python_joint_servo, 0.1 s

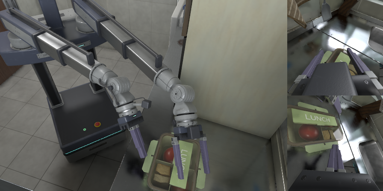R joints -22 140 153 -26 -45 1, 877 87 99, 77 -3 -64, 33 -84 43, 0. L joints 6 193 185 34 -42 -26, 1010 190 118, 78 -28 -55, -19 -96 22, 80. Torso joints 561. Camera 1179 -63 731, -61 31 -72, 46 89 -1
right.servo_j([-0.388, 0.140, 0.153, -0.461, -0.789, 0.017])
right.gripper.move(0.000)
left.servo_j([0.112, 0.193, 0.185, 0.589, -0.728, -0.457])
left.gripper.move(0.080)
torso.move(0.561)

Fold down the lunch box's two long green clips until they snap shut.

right.servo_j([-0.390, 0.142, 0.155, -0.460, -0.810, 0.006])
left.servo_j([0.115, 0.195, 0.187, 0.587, -0.749, -0.441])
